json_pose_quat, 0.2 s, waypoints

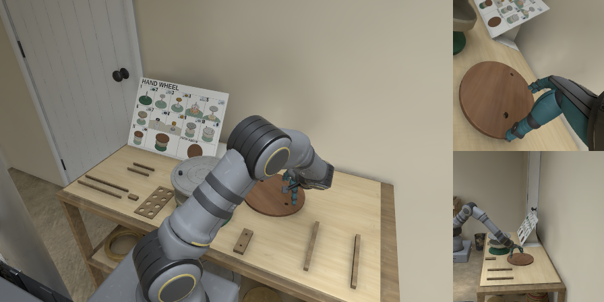R 547 -126 86, 14 9 -99, 86 49 17, 81, tips 12 -10 103, 20 89 104, 6 90 105. Base. Camera -190 -218 701, 77 33 -55, 41 -91 2
{"arm": {"position": [0.547, -0.126, 0.086], "rotation": [0.038, 0.500, 0.862, 0.076], "gripper": 0.081, "thumb": [0.012, -0.010, 0.103], "index": [0.020, 0.089, 0.104], "middle": [0.006, 0.090, 0.105]}, "base": [0.000, 0.000, 0.000]}

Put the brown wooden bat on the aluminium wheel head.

{"arm": {"position": [0.553, -0.117, 0.086], "rotation": [0.036, 0.485, 0.871, 0.071], "gripper": 0.073, "thumb": [0.012, 0.001, 0.104], "index": [0.020, 0.079, 0.105], "middle": [0.006, 0.084, 0.105]}}
